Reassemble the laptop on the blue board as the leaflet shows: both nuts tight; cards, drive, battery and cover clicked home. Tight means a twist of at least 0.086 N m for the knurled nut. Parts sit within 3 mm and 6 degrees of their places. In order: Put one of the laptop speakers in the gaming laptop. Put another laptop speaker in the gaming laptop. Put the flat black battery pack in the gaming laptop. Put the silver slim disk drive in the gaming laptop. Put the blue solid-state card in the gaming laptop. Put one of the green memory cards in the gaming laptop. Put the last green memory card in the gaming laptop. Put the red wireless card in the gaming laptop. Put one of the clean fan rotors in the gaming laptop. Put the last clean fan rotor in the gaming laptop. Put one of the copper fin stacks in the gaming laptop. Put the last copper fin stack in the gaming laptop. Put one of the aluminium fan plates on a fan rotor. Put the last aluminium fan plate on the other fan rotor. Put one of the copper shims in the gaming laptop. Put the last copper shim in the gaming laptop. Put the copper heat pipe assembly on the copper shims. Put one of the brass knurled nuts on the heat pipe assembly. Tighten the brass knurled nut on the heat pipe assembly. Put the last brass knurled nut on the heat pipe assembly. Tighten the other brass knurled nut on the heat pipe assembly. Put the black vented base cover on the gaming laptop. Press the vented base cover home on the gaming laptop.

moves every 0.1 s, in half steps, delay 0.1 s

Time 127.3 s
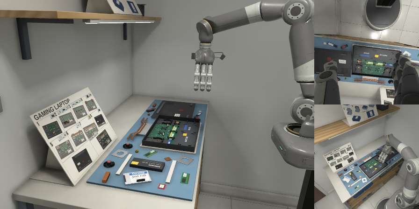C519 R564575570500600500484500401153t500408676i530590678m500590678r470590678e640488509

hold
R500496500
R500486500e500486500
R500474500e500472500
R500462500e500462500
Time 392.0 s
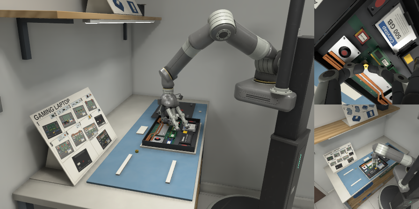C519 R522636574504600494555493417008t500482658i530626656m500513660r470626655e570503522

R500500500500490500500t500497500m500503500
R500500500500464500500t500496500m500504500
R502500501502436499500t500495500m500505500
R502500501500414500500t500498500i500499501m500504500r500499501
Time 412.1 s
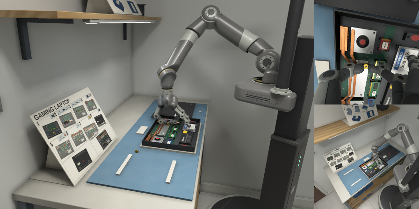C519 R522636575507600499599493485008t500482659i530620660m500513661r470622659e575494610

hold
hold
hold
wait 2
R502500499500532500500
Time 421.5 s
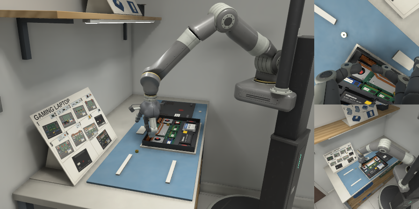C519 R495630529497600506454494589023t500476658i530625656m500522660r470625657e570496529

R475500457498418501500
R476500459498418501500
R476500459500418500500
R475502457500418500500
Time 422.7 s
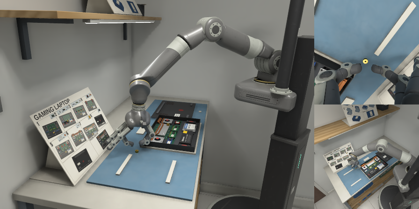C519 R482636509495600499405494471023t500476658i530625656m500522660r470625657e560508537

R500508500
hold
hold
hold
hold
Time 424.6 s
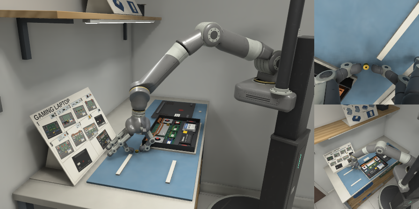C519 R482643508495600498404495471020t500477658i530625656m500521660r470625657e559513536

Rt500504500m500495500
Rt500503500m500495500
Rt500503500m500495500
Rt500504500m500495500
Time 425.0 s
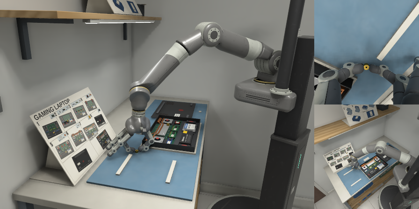C519 R483643508495600498404495471010t500482658i530625656m500515660r470625657e559513536

Rt500502498i500497502m500495497r500498502
R500498500i500495505r500496503
R500488500t500503498i500494505m500493497r500496504
R500476500i500495505m500495498
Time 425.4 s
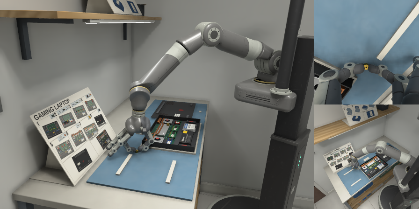C519 R483642508495600498404495471008t500482658i530623659m500513660r470622659e559512536

R500474500t500504498i500497502m500494497r500494504
R501482502t500505498i500501499m500493497r500496503
R501490502i500501499m500493496r500495503
R500492500t500506497m500492496r500494504
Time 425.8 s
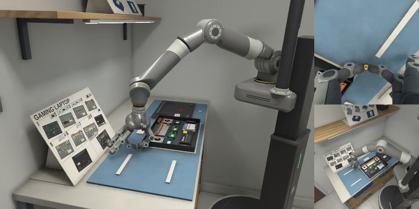C519 R482638509495600498404495471008t500482658i530615665m500513660r470617663e560509537

Ri500501499m500491495r500494505
R500498500t500507497m500490495r500495504
Rt500507496i500501499m500489494r500495503
hold
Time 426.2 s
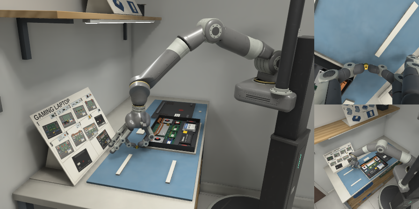C519 R482637508495600498404495471007t500483658i530613667m500513660r470611668e560509537

Rt500508495i500502499m500487493r500497502
Rt500509495r500497502
Ri500502499m500486492r500496502
hold
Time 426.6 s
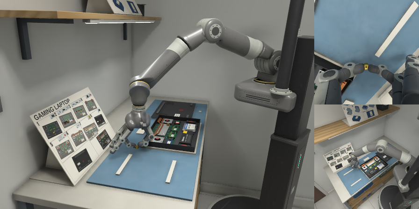C519 R482637508495600498404495471007t500483658i530614666m500513660r470606671e560509537

Rt500510494i500504497m500484491r500508495
Rr500511493
Ri500504497r500511493
Ri500504497r500511492
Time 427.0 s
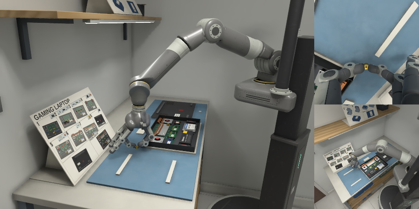C519 R482637508495600498404495471007t500483658i530616664m500513661r470614666e560509537

Ri500504497r500510492
Rr500509492
Ri500504497r500506494
Ri500504496
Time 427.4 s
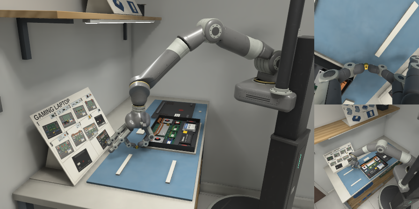C519 R482637508495600498404495471007t500483658i530620661m500513661r470624657e560509537

hold
hold
R504480505500492500500
R509462510500480500500
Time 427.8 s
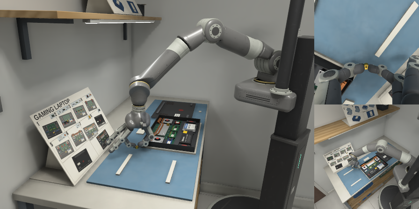C519 R483636509495600498405495469007t500483658i530618662m500513661r470626655e561508537

R519462522500454500500
R526474534500430500500
R530486539500418500500
R533496541499414498500
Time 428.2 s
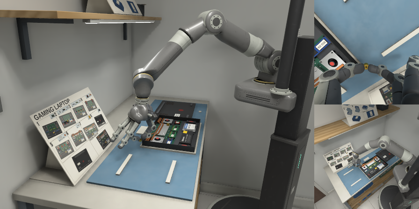C519 R488629515496600496430494429007t500483658i530618663m500513661r470626655e562499547

R535500542499414498500
R533500543500414500500
R534500540500414500500
R534498538499414498500
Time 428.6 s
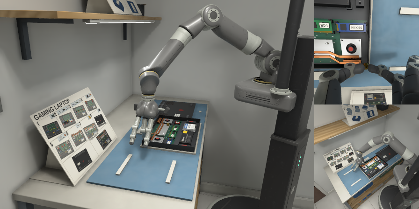C519 R496630524499600495490494401007t500483658i530618663m500513661r470626655e563495560

R533500541499412498500
R533500541500414500500
R534500540500414500500
R534500540500414500500
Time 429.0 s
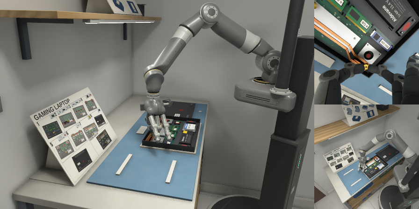C519 R504629533503600495554495416007t500483658i530618663m500513661r470626655e564493572

R533500541499414498500
R532498539501414498500
R531500537500418500500
R531502535500424500500e510490528
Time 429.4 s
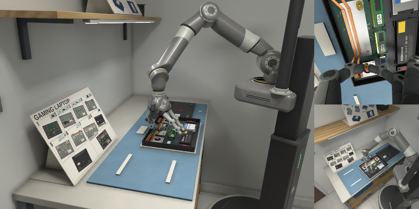C519 R511629541505600498594495467007t500483658i530618663m500513661r470626655e566491582

R525506528500442500500
R515510516500460500500
R509514508500476500500
R504514505501490498500
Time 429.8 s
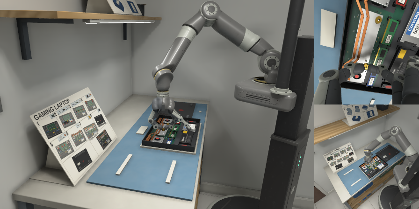C519 R515631545505600499600495501007t500483658i530618663m500513661r470626655e567491585

R503512503
R501508502500500500500
hold
R500500500
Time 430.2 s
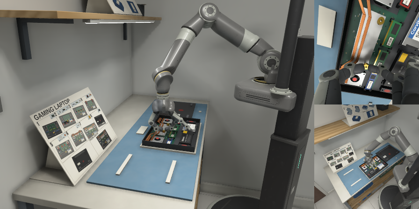C519 R515633546506600500600494503007t500483658i530618663m500513661r470626655e566492585

hold
hold
hold
R500500500501500502500
R498500501
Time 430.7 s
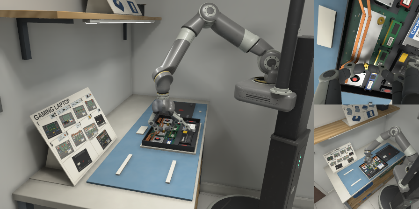C519 R515633546505600500600495502007t500483658i530618663m500513661r470626655e566492585

R498500501501500502500
hold
hold
hold
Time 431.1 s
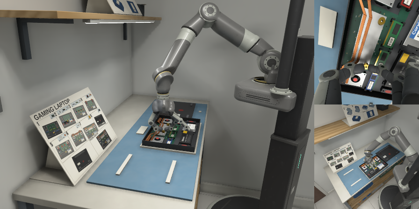C519 R515634546505600500600495502007t500483658i530618663m500513661r470626655e566492585

hold
R500502500
R500504500
R500508500
R502512499
R502510499
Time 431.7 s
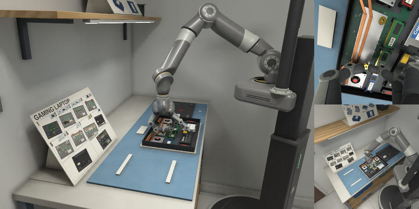C519 R515635546505600500600495502007t500483658i530618663m500513661r470626655e566493585

hold
hold
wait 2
R500502500499532498500
R499502498499566498500
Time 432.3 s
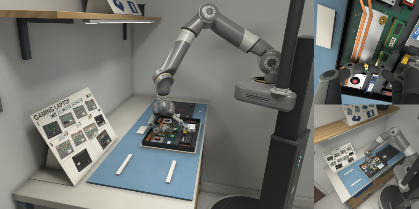C519 R515636546505600499599495486007t500483658i530618663m500513661r470626655e565493584

R501502498500588500500
R501502498500602500500
R501502498500610500500
R499502498500614500500
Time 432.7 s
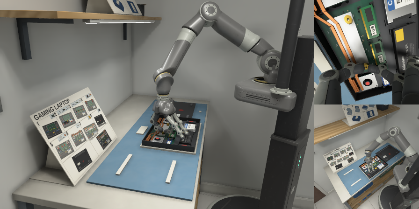C519 R515636546503600496560495420007t500483658i530618663m500513661r470626655e567490580

R499502498500614500500
R499502498500614500500
R499502498500612500500e508484448
R499502498499612498500
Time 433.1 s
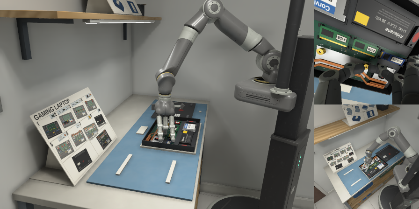C519 R515636545499600495487495401007t500483658i530618663m500513661r470626655e568486570

R499502498499612498500
R499502498502614499500
R500502500502612499500
R500502500500612500500
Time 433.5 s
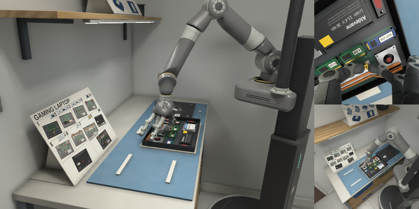C519 R514636545496600497416495446007t500483658i530618663m500513661r470626655e570484558

R500502500500612500500
R500502500502612499500
R500502500502612499500
R501502502500612500500e513514430
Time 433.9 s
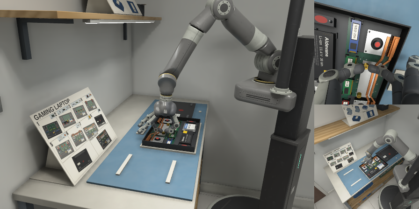C519 R514636545496600501408496540007t500483658i530618663m500513661r470626655e572485545

R501502502500612500500
R501502502502612499500
R501504502502612499500
R502504501502612499500
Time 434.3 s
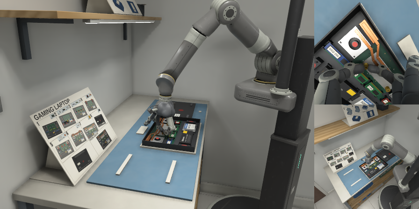C519 R514636546498600504462496592007t500483658i530618663m500513661r470626655e575489530

R502504501502612499500
R502504501500614500500
R502504501500612500500
R502504501502612499500
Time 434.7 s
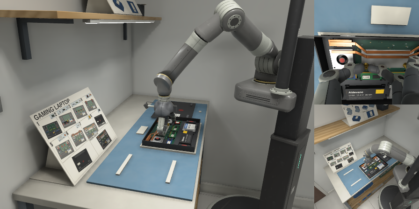C519 R514636546502600504546496589007t500483658i530618663m500513661r470626655e577495519

R502504499502612499500
R502504499500612500500
R502504499499612498500
R502504499499612498500
